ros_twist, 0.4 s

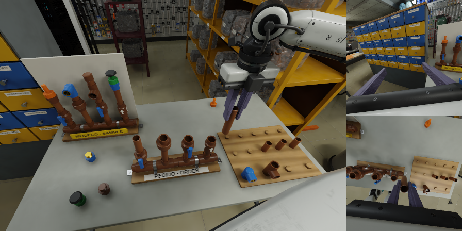R 376 -338 272, 0 -1 -100, -27 -96 1, 24. L 416 485 243, 96 20 -21, 21 -98 0, 128. Base. Head -24 45. Camera 144 -33 606, 65 -29 -71, -41 -91 0

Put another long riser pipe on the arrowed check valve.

right_twist: {linear: {x: 0.003, y: 0.114, z: 0.008}, angular: {x: 0.00, y: 0.00, z: 0.00}}
right_gripper: {position: 0.000}
left_twist: {linear: {x: 0.000, y: 0.000, z: 0.000}, angular: {x: 0.00, y: 0.00, z: 0.00}}
left_gripper: {position: 0.128}
cmd_vel: {linear: {x: 0.000, y: 0.000}, angular: {z: 0.000}}
head: {pan: 0.00, tilt: 0.00}
